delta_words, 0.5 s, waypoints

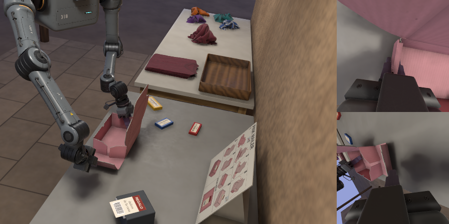R -197 938 1097, 23 74 63, -16 66 -73, 0. L -80 988 1473, 33 94 -8, -22 -1 -98, 13. Base. Camera 1013, 6 51 86, 99 -12 0

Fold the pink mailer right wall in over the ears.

R right 7 down 47 away 36 tipaway 3 tipright 1 L down 1 away 1 tipnear 4 tipleft 1 close 13 B500500500
